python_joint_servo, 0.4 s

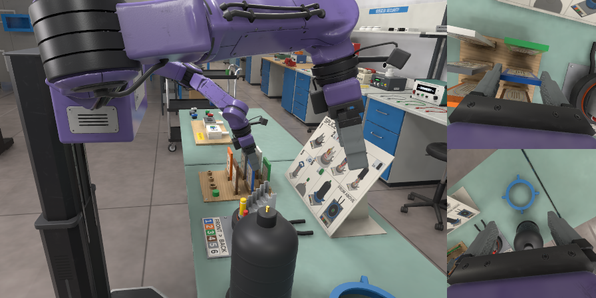R joints 143 71 45 104 63 95 19, 532 -416 395, 32 -12 -94, -35 -94 0, 94. L joints 66 44 88 109 21 86 50, 501 141 117, 36 2 -93, 4 -100 -1, 71. Torso joints 839. Base. Camera 250 -860 583, 13 92 -38, 99 -13 2
right.servo_j([2.501, 1.244, 0.790, 1.808, 1.094, 1.665, 0.327])
right.gripper.move(0.094)
left.servo_j([1.143, 0.774, 1.538, 1.908, 0.366, 1.498, 0.876])
left.gripper.move(0.071)
torso.move(0.839)
base.move(0.000, 0.000, 0.000)

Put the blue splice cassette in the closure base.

right.servo_j([2.502, 1.246, 0.790, 1.810, 1.093, 1.666, 0.327])
left.servo_j([1.215, 0.800, 1.555, 1.970, 0.410, 1.569, 0.844])
left.gripper.move(0.061)
